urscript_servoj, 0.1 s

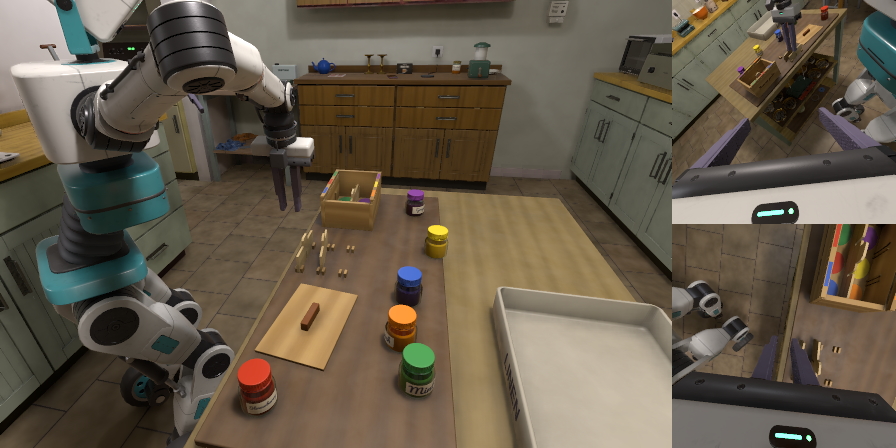R joints -18 116 13 131 -75 61 5, 351 -305 123, 10 11 -99, 65 -76 -1, 25. L joints 58 61 -27 109 -62 87 -52, 420 181 297, 9 -76 -65, -97 7 -22, 128. Torso joints 311. Base. Camera -61 -994 503, 55 69 -48, 77 -63 -2
servoj([-0.3192, 2.0185, 0.2246, 2.2835, -1.3143, 1.0575, 0.0838]) # right
rq_move(206) # right
servoj([1.0125, 1.0695, -0.4772, 1.9000, -1.0805, 1.5232, -0.9059]) # left
rq_move(0) # left
set_torso([0.311])
set_base([0.000, 0.000, 0.0000])

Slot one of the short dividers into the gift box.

servoj([-0.0310, 1.8033, 0.0096, 2.2839, -1.3984, 1.1802, -0.0208]) # right
servoj([1.0116, 1.0697, -0.4778, 1.8994, -1.0817, 1.5234, -0.9069]) # left
set_base([0.000, 0.000, 0.0001])
